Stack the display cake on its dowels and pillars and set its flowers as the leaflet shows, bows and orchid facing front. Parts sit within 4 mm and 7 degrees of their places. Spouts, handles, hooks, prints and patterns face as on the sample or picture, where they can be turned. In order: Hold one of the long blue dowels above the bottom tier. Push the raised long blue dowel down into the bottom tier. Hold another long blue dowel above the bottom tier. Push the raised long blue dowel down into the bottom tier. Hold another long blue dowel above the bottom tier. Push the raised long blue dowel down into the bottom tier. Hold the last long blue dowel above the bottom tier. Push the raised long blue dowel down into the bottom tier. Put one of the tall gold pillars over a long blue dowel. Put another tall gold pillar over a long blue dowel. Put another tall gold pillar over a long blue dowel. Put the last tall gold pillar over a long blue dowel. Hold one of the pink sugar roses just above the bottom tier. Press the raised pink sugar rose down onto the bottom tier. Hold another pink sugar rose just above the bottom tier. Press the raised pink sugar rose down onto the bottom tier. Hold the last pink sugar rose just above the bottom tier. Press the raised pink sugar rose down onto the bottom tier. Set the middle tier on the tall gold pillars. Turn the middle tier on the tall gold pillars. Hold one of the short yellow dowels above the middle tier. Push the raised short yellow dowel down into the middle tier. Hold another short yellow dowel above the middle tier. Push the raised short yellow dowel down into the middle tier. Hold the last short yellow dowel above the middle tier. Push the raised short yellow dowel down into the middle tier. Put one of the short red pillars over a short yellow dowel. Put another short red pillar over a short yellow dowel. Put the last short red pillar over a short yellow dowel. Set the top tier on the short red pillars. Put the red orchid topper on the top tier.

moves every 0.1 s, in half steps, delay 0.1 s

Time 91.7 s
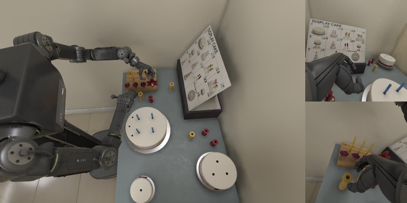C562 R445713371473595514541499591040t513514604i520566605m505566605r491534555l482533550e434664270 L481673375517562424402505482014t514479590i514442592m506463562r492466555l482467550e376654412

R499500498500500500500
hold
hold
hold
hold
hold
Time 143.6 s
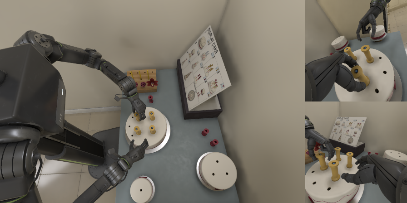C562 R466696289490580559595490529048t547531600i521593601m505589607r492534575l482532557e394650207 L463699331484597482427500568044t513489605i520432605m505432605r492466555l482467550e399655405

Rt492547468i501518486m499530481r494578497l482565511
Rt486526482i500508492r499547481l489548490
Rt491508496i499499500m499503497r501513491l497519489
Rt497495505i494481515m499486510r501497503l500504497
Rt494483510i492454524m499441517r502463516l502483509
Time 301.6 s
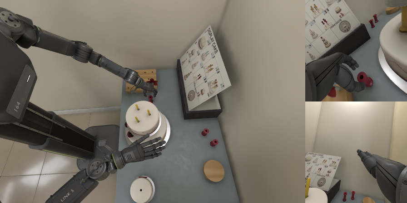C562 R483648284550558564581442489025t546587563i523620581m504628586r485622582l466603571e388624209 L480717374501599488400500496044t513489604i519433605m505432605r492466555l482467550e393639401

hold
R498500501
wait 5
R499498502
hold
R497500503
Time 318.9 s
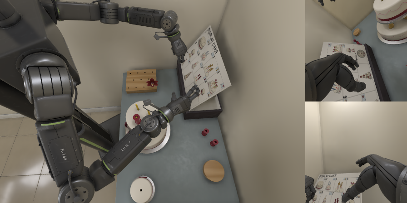C562 R523631329534538586584447491081t513490603i520589604m506590605r492533556l482533550e433625245 L523656399507596526452480586044t513489605i520432606m505433605r492466555l482467550e439605427

hold
hold
R496502499 L496502499
R499514502e504516501 L496514501e501514498
R499530502e504532501 L499532502e501532498
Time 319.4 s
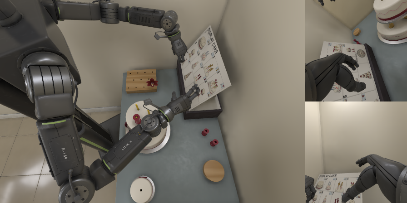C562 R523631329534538586584446491081t513490603i520589604m506590605r492533556l482533550e433625245 L523656399507596526452480586044t513489605i520432606m505433605r492466555l482467550e439605428

R499548502e502550501 L497548503e501548498
R498560501e494564508 L498560501e502556493
R496562499e494566510 L496562499e500556494
R496556499e497558505 L496556499e501554496
R496550501e504550499 L496548501e501550498
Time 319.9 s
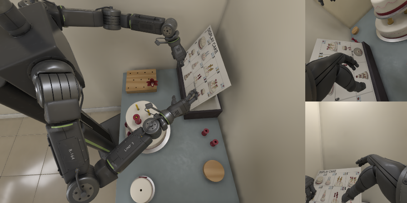C562 R523641329534538586584446491081t513490603i520589604m506590605r492533556l482533550e432636246 L523667399507596526452480586044t513489605i520432606m505433605r492466555l482467550e439614427

R496548501e506548498 L497546503e501550498
R496548501e504550499 L497548503e501550498
R498548501e504550499 L496548501e501550498
R498542501e507544494 L496542501e502548499
R498528501e511528488 L498528501e502538501
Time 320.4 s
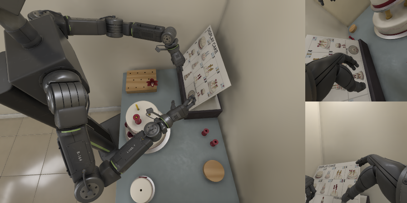C562 R523652329534538586584446491081t513490603i520589604m506590605r492533556l482533550e432647246 L523678399507596526452480586044t513489605i520432606m505433605r492466555l482467550e439625427

R496512501 L498512501
hold
hold
hold
hold
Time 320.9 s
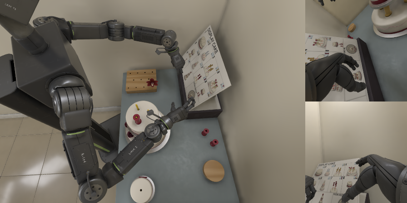C562 R523656329534538586584447491081t513490603i520589604m506590605r492533556l482533550e433650245 L523681399507596526452480586044t513489605i520432606m505433605r492466555l482467550e439630428

hold
R512516490499504504500t500505501i500492501m500493500 L494494485492500502500
R528534480496510509500t500511501i500487501m500488500 L490486465484498502500
R548560464494518516500t500511501i500487500m500487500 L484478438473498506500
R564576453494526523500t500512500i500489500m500487500 L482474420465496508500
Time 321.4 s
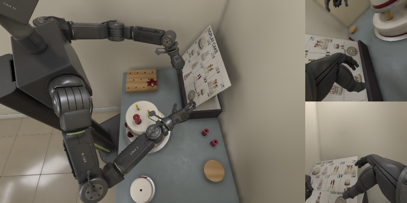C562 R525659328535539585585448489075t513495604i520581606m505583605r492533556l482533550e434650245 L523681397506597523452483586044t513489605i520432606m505433605r492466555l482467550e439630427

R572586446493532527500t500511500i500495500m500489500 L481470412457496508500
R575584448492534531500t500505500i500495500m500495500e578460490 L481466418455496509500
R569582451490534532500t500505500i500496500m500496500e587452492 L480460429453496509500
R565576452488536532500t500508500i500496500m500497500r500501499e587452498 L481452441453496511500
R564572455488536532500t500501500i500499500m500498500 L480444452453496511500
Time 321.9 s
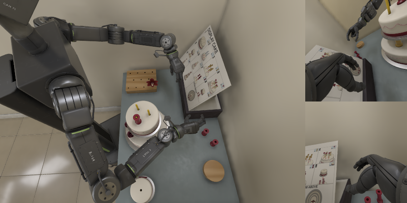C562 R542678317543552574590467471047t513509605i520568605m505569605r492533556l482533550e446645244 L519673377500599490450509586044t513489605i520432606m505433605r492466555l482467550e439634425

R562570455488536532500t500504500i500497500m500498500 L481436462453496509500
R563570457488536532500t500498500i500501500m500500501 L481428470453496509500
R563572457488536532500t500499500i500501500 L482420474453496509500
R567576456489534534500i500501500m500501500 L481412476453496509500
R572580455491534534500 L479406477453496509500e493504512
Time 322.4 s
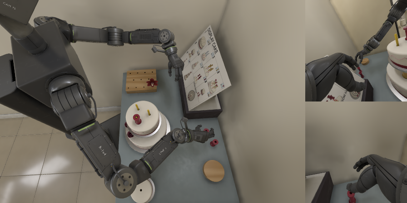C562 R557695307546568557585485449044t513512605i520568605m505567606r492534555l482533550e461642249 L515658368494590457446533577044t513489605i520432606m505433605r492466555l482467550e437638425

R576586453490534532500 L479414479461496509500e495494518
R575590456492532529500 L482432482469498507500e498492515
R559582465492526523500 L487458491e500496506
R541568476495520518500
R520542488 L496494499496500501500
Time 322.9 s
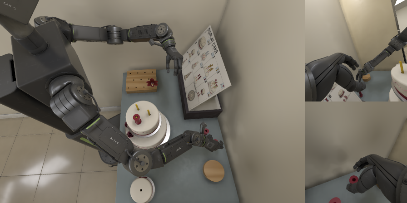C562 R571712297542580544574498433044t513511605i520568605m505568605r492534555l482533550e473648265 L513644364491577437442548566044t513489605i520432606m505433605r492466555l482467550e435638428

L496498499
R498502501498502501500
hold
hold
hold
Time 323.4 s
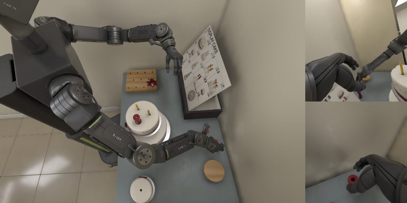C562 R574718296540582540571500429044t513511605i520568605m505568605r492534555l482533550e476650271 L512643364491576436442548565044t513489605i520432606m505433605r492466555l482467550e435638427

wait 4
R496496501
hold
hold
hold
R498516501
R500536500
R498552501
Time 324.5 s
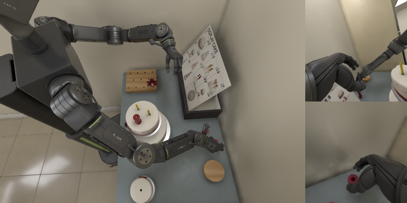C562 R574719296540582540571500429044t513511605i520568605m505568605r492534555l482533550e476650271 L512643364491576436442548566044t513489605i520432606m505433605r492466555l482467550e435638427

R498552501
R496536501
hold
hold
hold
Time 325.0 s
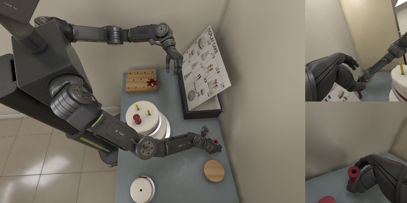C562 R574728296540582540571500429044t513511605i520567605m505568605r492534555l482533550e477654279 L513643364491576436442548566044t513489605i520432606m505433605r492466555l482467550e435638427

Rt500503500i500497500m500497500
Rt500505500i500495500m500495500
Rt500505500i500495500m500495500
Rt500505500i500495500m500495500
Rt500504500i500495500m500495500
Rt500505500i500494500m500495500
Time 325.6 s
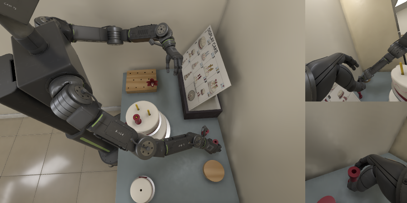C562 R574728296540582540571500429033t513516605i520562605m505562605r492534555l482533550e477654279 L512643364491576436442548565044t513489605i520432606m505433605r492466555l482467550e435638427

Rt500505500i500494500m500495500
Rt500505500i500494500m500495500
Rt500505500i500494500m500495500
Rt500505500i500494500m500495500
Rt500500499i500499500m500495500
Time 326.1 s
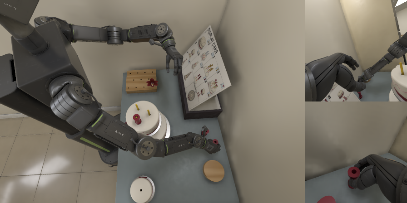C562 R574728296540582540571500429020t513522605i520554606m505555605r492534555l482533550e477654279 L512643364491576436442548566044t513489605i520432606m505433605r492466555l482467550e435638427

Rt500505499i499497499m500499499
Rt501512497i499495498m500497498r500500499l500500499
Rt501517495i499493497m500496497r500500497l501500498
Rt501515496m499495498
Ri499492498m499494498l501501498
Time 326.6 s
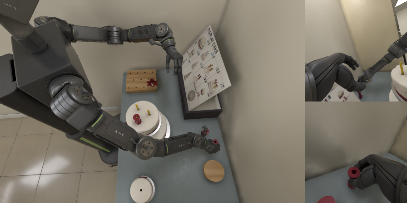C562 R574728296540582540571500429016t513524605i520552605m506553605r492534554l482533549e477654279 L512643364491576436442548566044t513489605i520432606m505433605r492466555l482467550e435638427

Rt501514496m500493498r500500498l501500498
Rr500500498l500500498
Rt501515495i498492497r500500498l500500498
Rr500500498l500500498
Rm499493497l501499500
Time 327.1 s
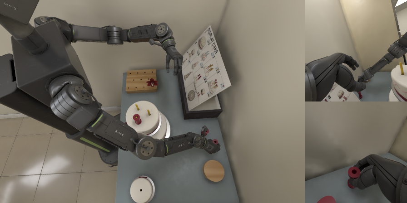C562 R574728296540582540571500429015t513525605i521551606m506553605r492534551l482533546e477654279 L512643364491576436442548566044t513489605i520432606m505433605r492466555l482467550e435638427

hold
hold
hold
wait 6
R498474501500496500500
R498446501500490500500
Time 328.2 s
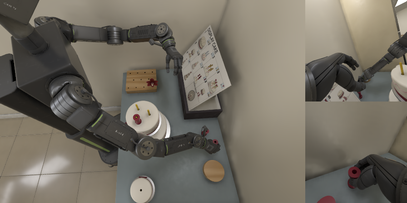C562 R574728296540582540571500429015t513525604i520551605m505552605r492534550l483532546e477654279 L512643364491576436442548566044t513489605i520432606m505433605r492466555l482467550e435638427

R499410498500478500500e502446420
R498384499500466500500e507420407
R493370504500456500500e511400406
R485368513500452500500
R476378525500450500500
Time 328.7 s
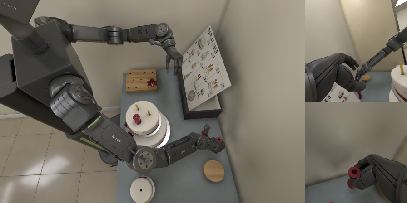C562 R575710296533582546581500442015t513525604i520551605m505552605r492534550l483532546e477643264 L512643363491576436442548566044t513489605i520432606m505433605r492466555l482467550e435638427

R468388534500450500500
R459402545502450501500
R453416553502450501500
R447432561502450501500
R444442566500450500500
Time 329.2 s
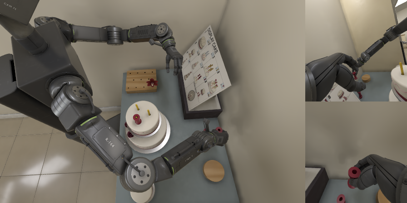C562 R568688303515583555597500474015t513525604i520551605m505552605r492534550l483532546e477623252 L512643364491576436442548565044t513489605i520432606m505433605r492466555l482467550e435638427

R442452566500450500500
R439458565502450499500
R438460559502450499500
R434460552502452499500
R431458544500452500500
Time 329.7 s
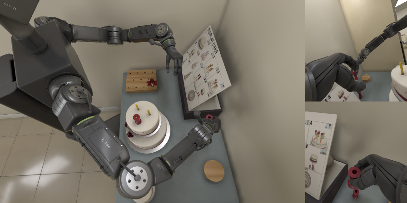C562 R555678317494582556599500510015t513525604i520551605m505552605r492534550l483532546e476617249 L512643364491576436442548566044t513489605i520432606m505433605r492466555l482467550e435638427

R430458539500450500500
R431458534500450500500
R430458530502450499500
R429458528502450501500
R427458523502450501500
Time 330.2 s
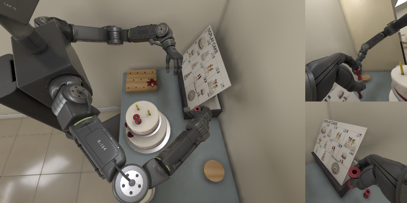C562 R542670324477583551591500541015t513525604i520551605m505552605r492534550l483532546e474613246 L512643364491576436442548566044t513489605i520432606m505433605r492466555l482467550e435638427

R427456521500452500500
R424456517500452500500
R421454516500452500500
R420454512501450502500
R418452511501450502500
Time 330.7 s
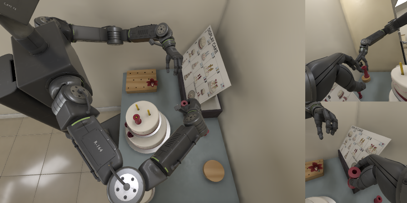C562 R524661328459583539569500573015t513525604i520551605m505552605r492534550l483532546e473610245 L512643364491576436442548566044t513489605i520432606m505433605r492466555l482467550e435638427

R415454509501450502500
R413452508502452499500
R408450505500452500500
R404448504500452500500
R398448506500450500500
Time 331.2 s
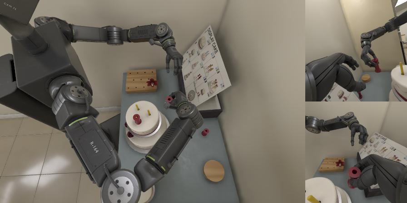C562 R506651329448583522539500592015t513525604i520551605m505552605r492534550l483532546e471607243 L512643364491576436442548566044t513489605i520432606m505433605r492466555l482467550e435638427

R391450506501450502500
R383454506501450502500
R377464506501452502500
R376480504500454500500
R401504503501460502500
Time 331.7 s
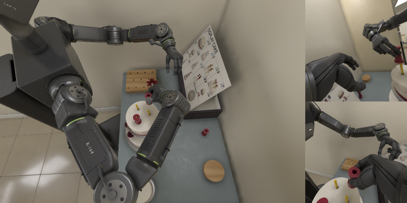C562 R485642329444583504507500600015t513525604i520551605m505552605r492534550l483532546e470603242 L512643364491576436442548566044t513489605i520432606m505433605r492466555l482467550e435638427

R432526503501470502500
R466528503501482502500
hold
R494504502
hold
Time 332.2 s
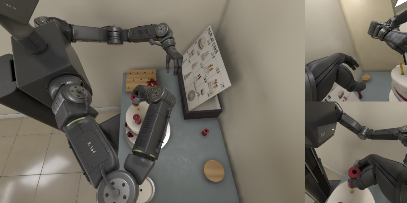C562 R469645329444582490483500599015t513525604i520551605m505552605r492534550l483532546e471605243 L513643364491576436442548566044t513489605i520432606m505433605r492466555l482467550e435638427

hold
hold
hold
hold
hold
hold
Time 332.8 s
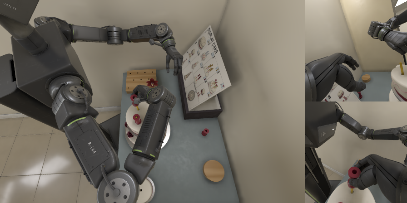C562 R469645329444582490483500599015t513525604i520551605m505552605r492534550l483532546e471605243 L512643364491576436442548566044t513489605i520432606m505433605r492466555l482467550e435638427

R498500501
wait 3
R494506502499500496500
R492514502498500492500
R492520502498500492500
R494526500
R496536501
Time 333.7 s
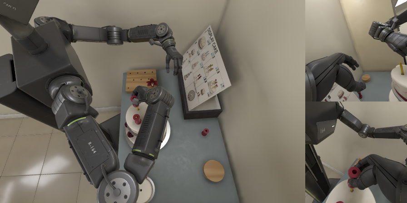C562 R469648329447584490483501599015t513525604i520551605m505552605r492534550l483532546e471605243 L512643364491576436442548566044t513489605i520432606m505433605r492466555l482467550e435638427

R498546501
R498554501
R498558501
R498552501
R498540501
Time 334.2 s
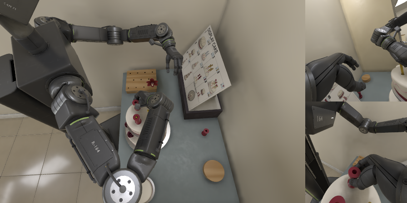C562 R469657329447584490483501599015t513525604i520551605m505552605r492534550l483532546e471608243 L512643364491576436442548566044t513489605i520432606m505433605r492466555l482467550e435638427

R500522500
hold
R498502501
hold
hold
Rt500508498i499496499m500497499
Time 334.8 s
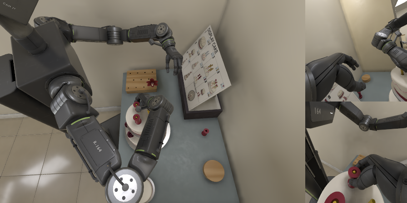C562 R469662329447584490483501599015t513525604i520551605m505552605r492534550l483532546e472610244 L512643364491576436442548566044t513489605i520432606m505433605r492466555l482467550e435638427

Rt499500500i500499500m500500501
Rt500499500i500501500m500501500
Rt500499500i500502500m500502500
Rt500498500i500502500m500502500
Rt500498500i500503500m500503500
Rt500492500i500509500m500508500r500500502l500500501
Rt500489500i500513500m500512500r500500503
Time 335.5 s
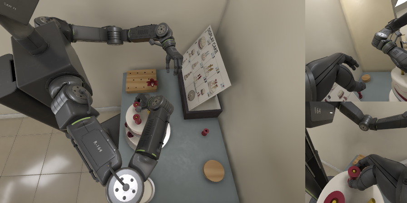C562 R469663329447584490483501599022t513521605i520555606m505556605r492534550l483532546e472610244 L512643364491576436442548566044t513489605i520432606m505433605r492466555l482467550e435638427

Rt500491500r500500503l499501503
Rr500500503l500500503
Rm500502500
Rr500500502
hold
Rl500501501
R496488501
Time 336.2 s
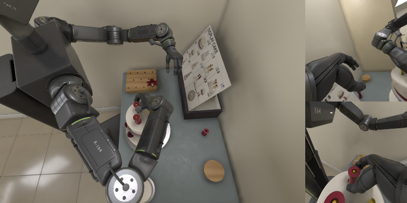C562 R469663329447584490483501599044t513511605i520567606m505567605r492534555l482532549e472610244 L512643364491576436442548566044t513489605i520432606m505433605r492466555l482467550e435638427

R496468501
R498450501
R498442501500502500500
R510444499499506498500
R529448494499514498500
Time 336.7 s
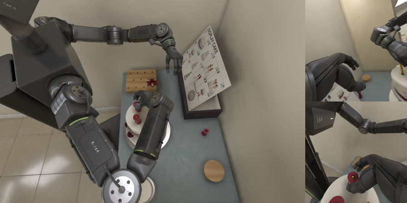C562 R469655329447584490484501599044t513511605i520567606m505567605r492534555l482533550e471608243 L512643364491576436442548566044t513489605i520432606m505433605r492466555l482467550e435638427

R561468487499524498500
R590500481498534499500
R608530478497542497500
R612550477496544495500
R608560478496546493500
